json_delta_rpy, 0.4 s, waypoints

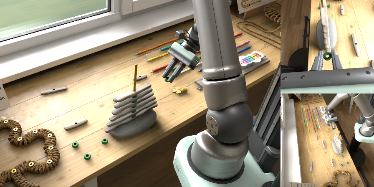R 59 -370 913, 62 27 -73, 39 -92 0, 21. Base. Camera 449 481 1617, -24 -72 -65, -96 26 7

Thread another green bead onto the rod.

{"arm": {"position": {"x": 58.8, "y": 25.3, "z": 80.0}, "rotation": {"roll": 0.2, "pitch": -0.1, "yaw": 0.1}, "grip": 0.00}, "base": {"forward": -0.5, "left": -0.2, "turn_left": 0.0}}
